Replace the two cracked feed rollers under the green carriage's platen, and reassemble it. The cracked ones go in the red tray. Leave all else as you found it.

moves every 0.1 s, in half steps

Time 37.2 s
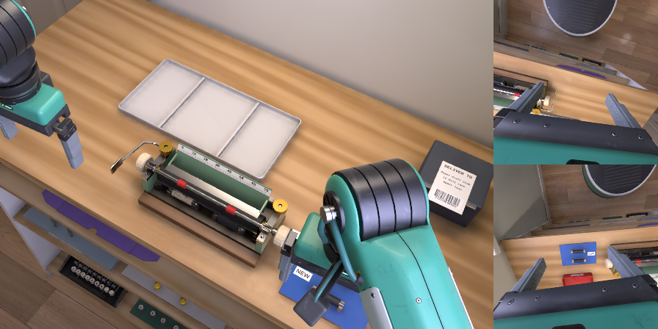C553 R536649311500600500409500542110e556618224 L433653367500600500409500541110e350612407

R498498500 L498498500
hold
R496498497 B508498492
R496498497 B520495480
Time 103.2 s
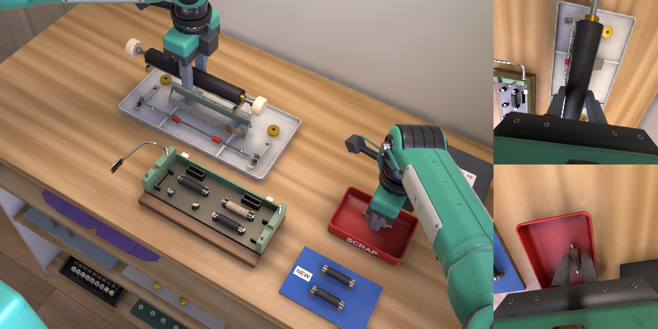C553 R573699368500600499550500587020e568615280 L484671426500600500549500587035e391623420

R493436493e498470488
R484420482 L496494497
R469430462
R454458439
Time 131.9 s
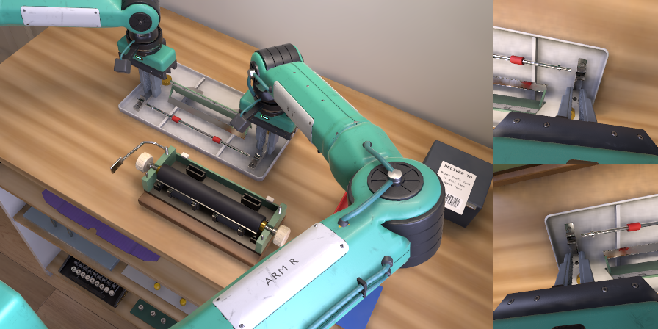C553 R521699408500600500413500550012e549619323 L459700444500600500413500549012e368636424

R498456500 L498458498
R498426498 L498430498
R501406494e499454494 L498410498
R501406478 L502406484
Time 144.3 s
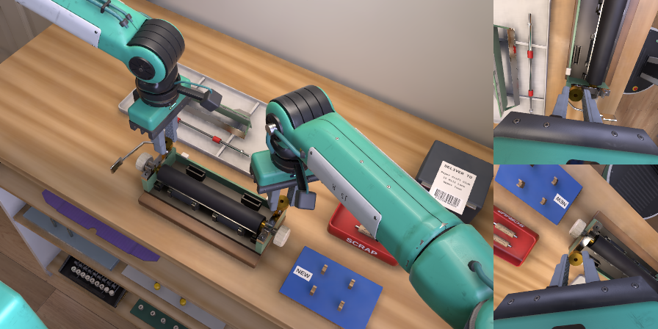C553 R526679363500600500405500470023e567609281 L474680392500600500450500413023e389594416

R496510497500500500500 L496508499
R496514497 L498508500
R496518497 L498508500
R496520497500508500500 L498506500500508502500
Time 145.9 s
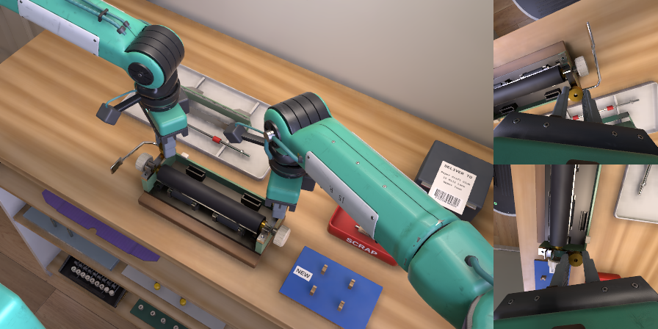C553 R525682363500600501521499598023e566606282 L474682392500600500450500586023e387606419

R498500500498616500500 L498502498498616500500e499520504
R498500498498616500500 L498502498498614500500
R498500498498614500500e497490506 L500502498500614500500e499518504
R498500498498614500500 L500502498500616498500
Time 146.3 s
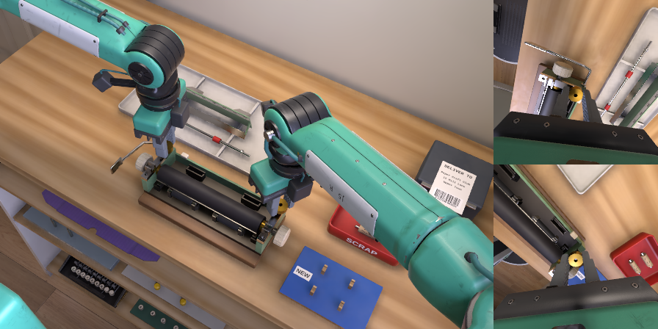C553 R525682363500600500591500541023e566605282 L474682392500600500540500592023e387609420

R498500498498616500500 L498502498498616498500e502518502
R498500498498616500500 L498502498498616500500
R498500498498614500500e495488507 L498502498500616500500e502514502
R498500498498614500500 L498502498500616498500
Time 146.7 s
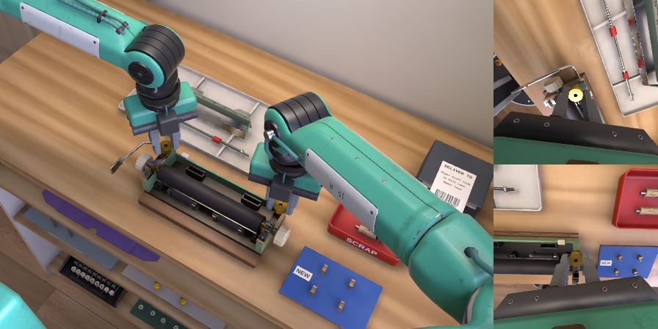C553 R525682363500600500591500459023e566603282 L474682392500600500595500532023e386612420

R498500498498614500500 L498502498500616500500e504512501
R498500498498614500500 L498502498500616500500
R498500498498614500500e495488507 L498502498498616500500e500512502
R498500498498614500500 L498502498498616500500
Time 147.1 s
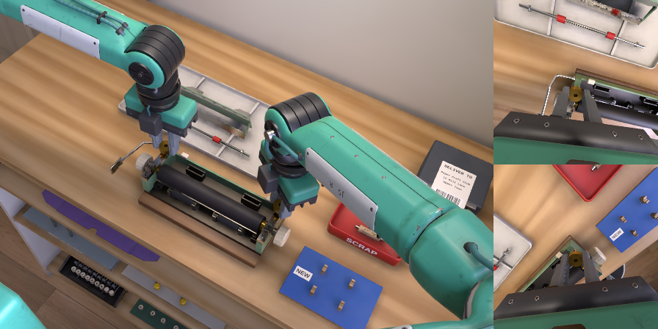C553 R526682363500600500531500405023e565601283 L474682392500600500587500451023e386614421

R498500500498614500500 L498502498500616498500e498510502
R498500500498616500500 L498502498498616498500
R498500500498614500500e495488509 L498502498498614500500
R498500500498606500500 L498502498500608500500
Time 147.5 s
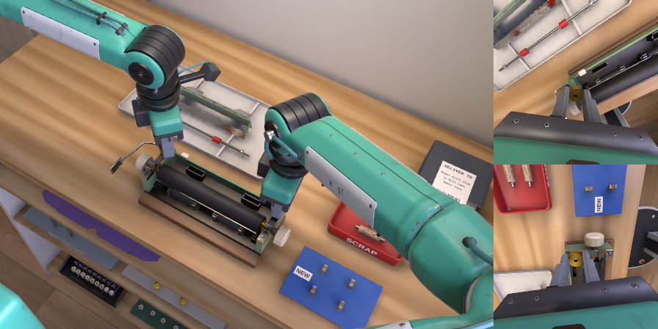C553 R526682363500600501450500413023e564598283 L474682392500600500522500403023e386616421

R498500500498570500500 L498502498498570500500
L498502498498526500500
hold
hold
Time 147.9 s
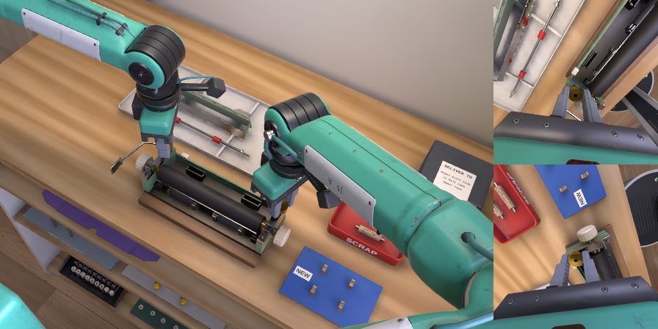C553 R526682363500600500426500432023e564597283 L474682392500600500492500400023e386617421

R498500500500500500510 L498502498500502500510
R498500500500500500508 L498502498500502500508
hold
L496498499
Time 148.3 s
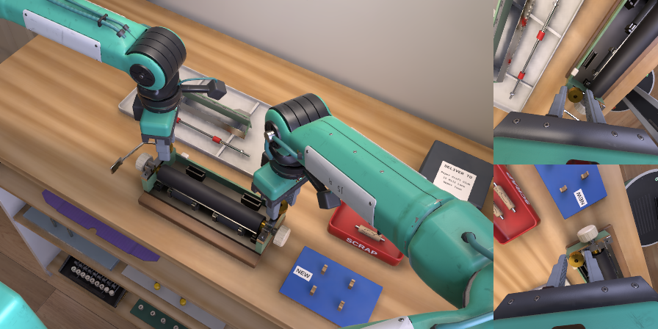C553 R526683363500600500426500433031e564597283 L474682392500600500491500400031e386617421

R496496497500474500500 L496498499500474500500e500498500
R496496499500430500500 L496498499500432500500
R498498500500398500500e501510504 L498498500500400500500e502492500
R498500500500386500500 L498498500500388500500
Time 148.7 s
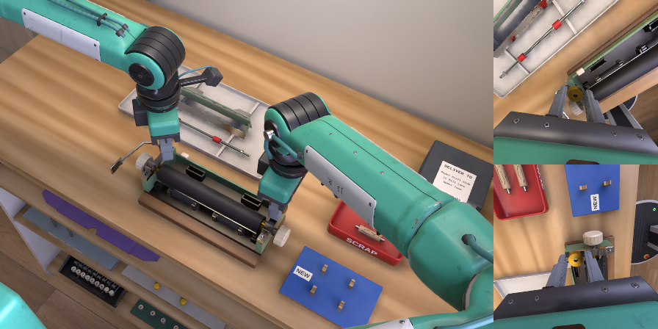C553 R525682363500600500452500412031e564599283 L474682392500600500523500403031e386616421

R498498500502386500500 L498498500500388500500e502490498
R498498498502386500500 L498498498500388500500
R498498498500386500500e502508502 L498498498500388500500
R498498500500386500500 L498500498500386500500
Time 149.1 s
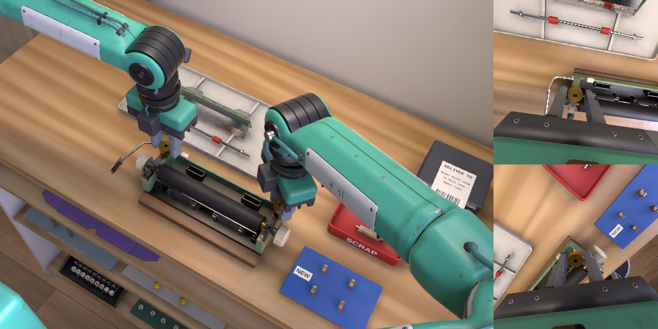C553 R526682363500600500542500409031e565601283 L474682392500600500591500459031e386614421

R498498500502386500500 L496498499500386500500e502490498
R498498498502386500500 L496498499500388500500
R496498497500386500500e501508504 L498498500500388502500e504488497
R496498499500386500500 L498500500500388502500
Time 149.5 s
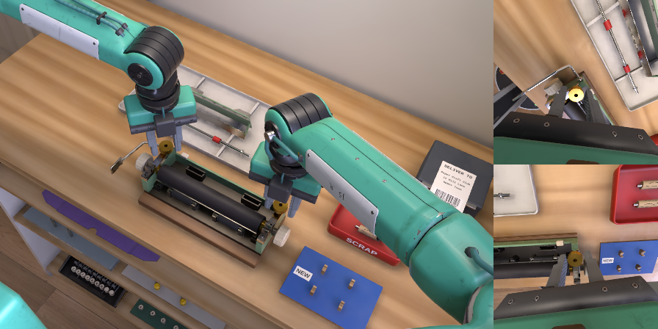C553 R526682363500600500596500470031e566603282 L474682392500600500592500540031e386612421

R498498502500386500500 L498498500502388500500
R498498500502386500500e502510502 L498498498500386500500e504488497
R498498498502386500500 L498498498500388500500
R498498498500386500500 L496498499500388500500
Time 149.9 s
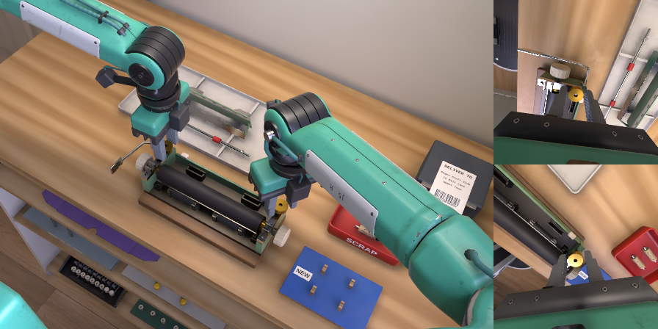C553 R525682363500600500591500542031e566605282 L474682392500600500542500591031e387609420

R498498498500386500500e501508504 L498498500500388500500e504490497
R498498500500386500500 L498498500500386500500
R496498499500388500500 L498498500500388500500e504488497
R496500499500388502500 L496500499500388500500
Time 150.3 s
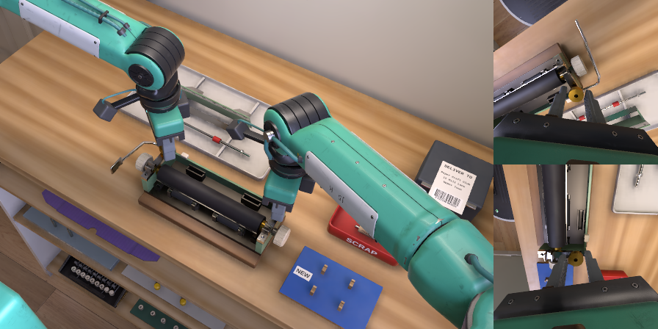C553 R525682363501600500521500598031e566607282 L474682392500600500454500589031e387606419

R498498500500386502500e500506502 L498498500500388500500e504486497
R498498498502384500500 L498498498498388500500
R498496498502386500500 L498498498500388500500e505484495
R498498500500386500500e499504506 L496498499500386500500
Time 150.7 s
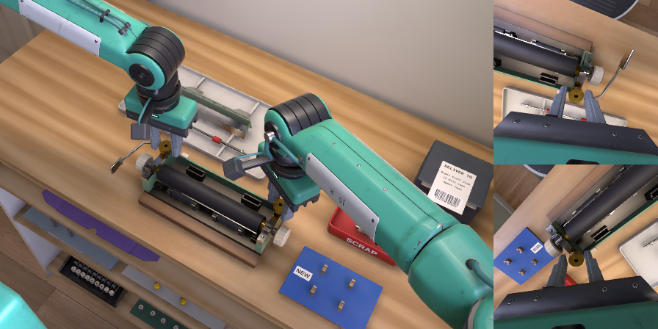C553 R525682363500600500450500586031e567609281 L474682392500600500407500536031e388603418

R498498500500386500500 L496498499500388500500
R496498499500386500500 L496498499500388500500e505484495
R498498500500386500500 L498498500500388500500
R498498500502386500500e499504504 L498498498500388500500e509478491
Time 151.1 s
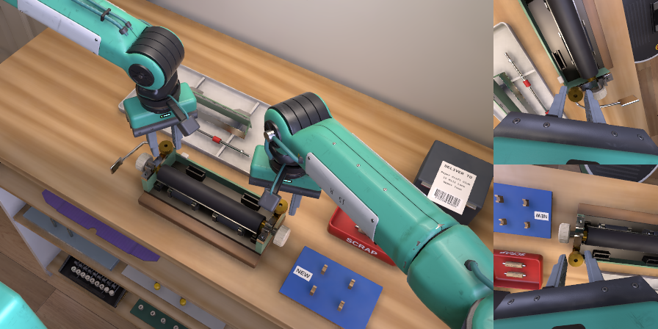C553 R525682363500600500401500510031e567610282 L474682392500600500415500447031e389599417

R498498498502412500500 L498498500500412500500
R498498498500456500500 L498498500500456500500
hold
R496498501
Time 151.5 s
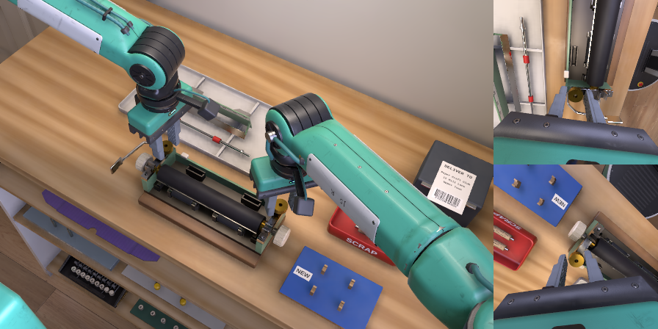C553 R526682363500600500404500471031e567610281 L474682392500600500443500418031e389596416

R496498499500500498469 L496498499500500500469
hold
hold
hold
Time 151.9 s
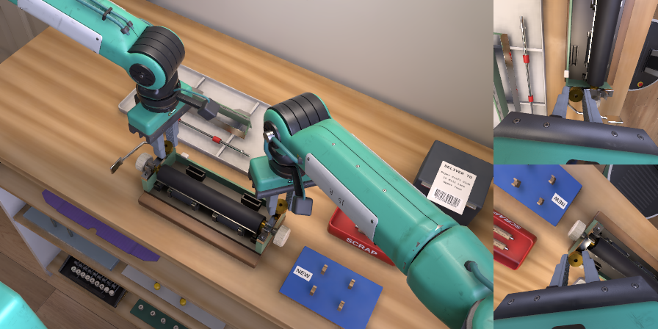C553 R525682363500600500404500470023e567610282 L474682392500600500443500418023e389596416

R498498500500526500500 L498498498500526500500
R498498500500570500500 L498498498500570500500
R498498500500602500500e497494504 L498498498500602498500e497522508
R498498500500612500500 L498498498500612498500
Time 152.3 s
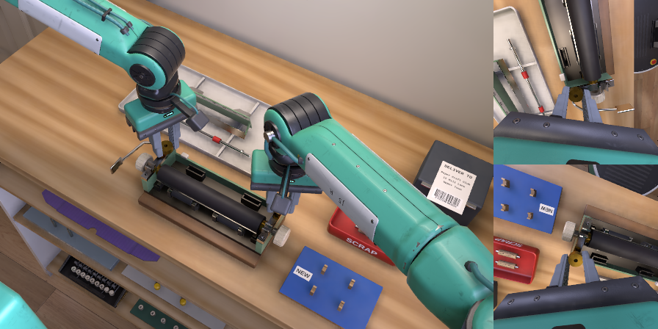C553 R525682363500600500401500513023e567610282 L474682392500600500414500449023e389599417

R498498498500614500500 L498498498500616500500
R498498498500616500500e497494504 L498498498498616500500e497522508
R498498498498616500500 L498498498498614498500
R498498500498614500500 L498498498500614498500
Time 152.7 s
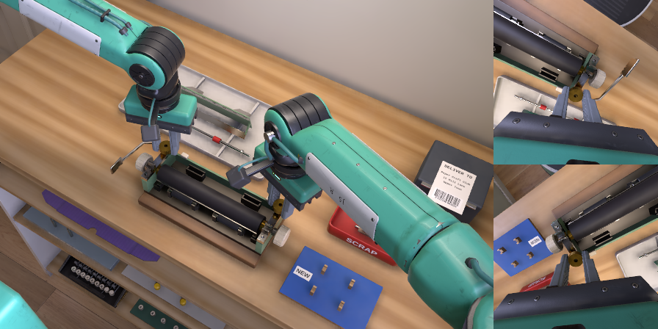C553 R525682363500600500444500583023e567608282 L474682392500600500405500530023e388603418

R498498500498614498500e497494506 L498498498500614500500e497518506
R498498498500614498500 L498498498498614500500
R498498498500614498500e497490506 L498498498498614500500e500514502
R498498498498614500500 L498498498498614500500
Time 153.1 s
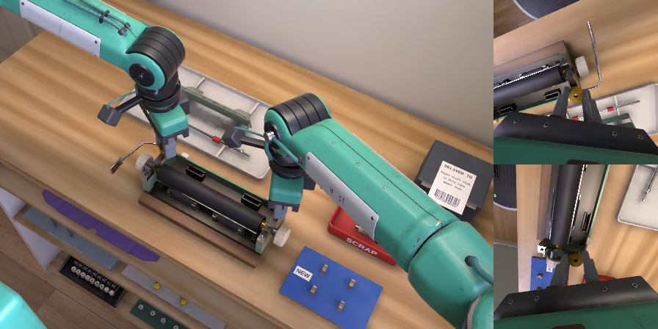C553 R525682363500600500523500597023e566607282 L474683392500600500458500591023e387607419

R498498498498614500500 L498498498500614498500
R498498498498616500500e497492508 L498498498498616498500e497518504
R498498498498614498500 L498498498498614500500
R498498498498614498500 L498498498500614500500
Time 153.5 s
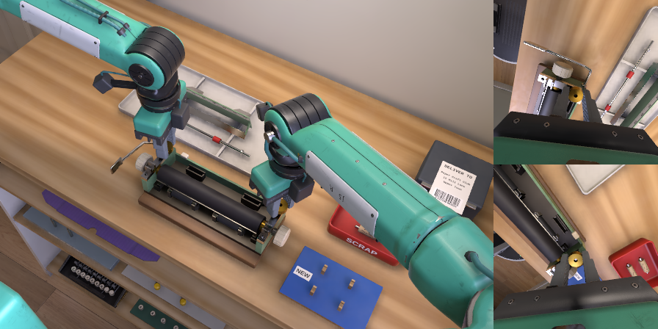C553 R525683363500600500588500548023e566605282 L474683392500600500539500592023e387610420

R498498498498614500500e495490507 L498498498500614500500e502514502
R498498498500614500500 L498498498498614498500
R498498498500614500500 L498498498498614498500e500514502
R498498498498616500500 L498498498500616500500
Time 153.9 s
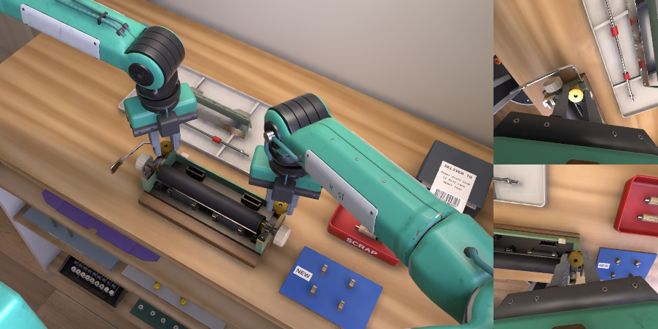C553 R525683363500600500595500468023e566603282 L474683392500600500594500533023e386612421

R498498498498616500500e495490507 L498498498500616498500e502508502
R498498498498614500500 L498498498500614498500
R498498498498614498500 L498498498500614498500
R498498498498614498500e495488507 L498498498500614498500e500512502
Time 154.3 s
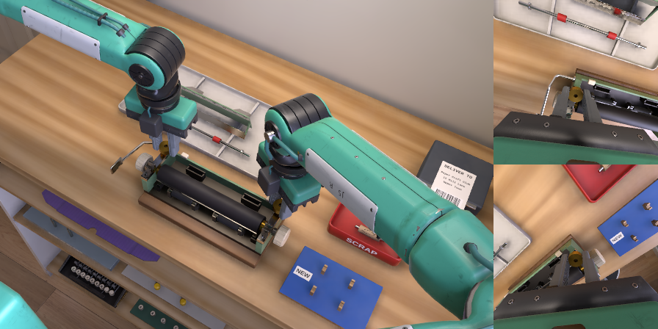C553 R525683363500600500539500408023e565602283 L474683392500600500588500452023e386614421

R498498498498614498500 L498498498500614498500
R498498498498614500500 L498498498498614498500e498510502
R498498498498614500500 L498498498498616500500
R498498498498614500500e495486507 L498498498498616500500
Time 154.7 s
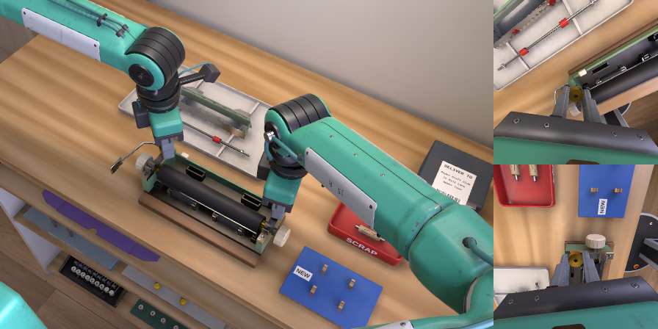C553 R525683363500600501459500409023e564599283 L474683392500600500523500403023e386616421

R498498498498590500500 L498498498498590498500
R498498498498546500500 L498498498498544498500
hold
hold
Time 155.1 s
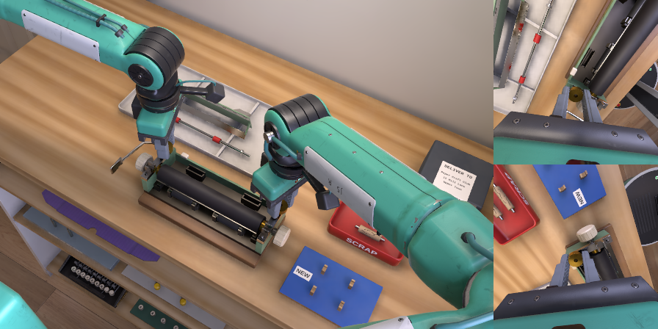C553 R525683363500600501425500433023e564597283 L474683392500600500482500402023e386617421

R498498498498500500510 L498498498500500500510
R498498498498500500508 L498498498500500500508
hold
hold
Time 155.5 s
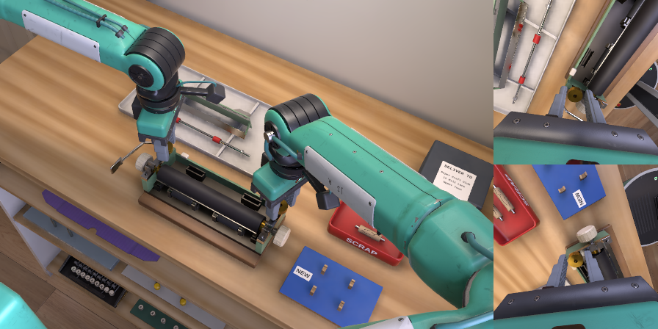C553 R526683363500600500425500434031e564597283 L474683392500600500482500402031e386617421

R498498500500492500500 L498498500500492500500
R498498500500452500500 L498498500500454500500e504496499
R498498500502412500500 L498498500500412500500
R498498500502392500500 L498498500500390500500e502490498
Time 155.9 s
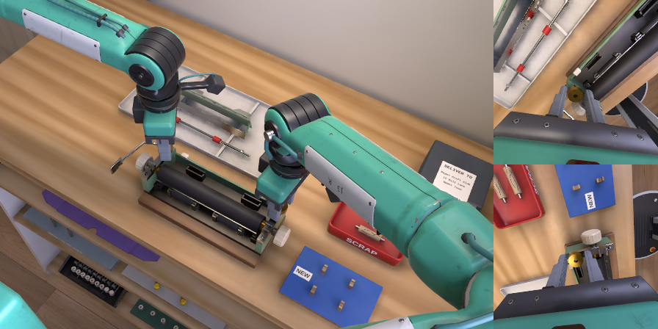C553 R526683363500600500442500418031e564599283 L474683392500600500504500400031e386616421

R498498500500386500500 L496498497500384500500
R498496500500384500500e501508504 L496498497500386500500
R496498497502384500500 L496498499500386500500
R496496499502386500500 L498498502500386500500e502490498
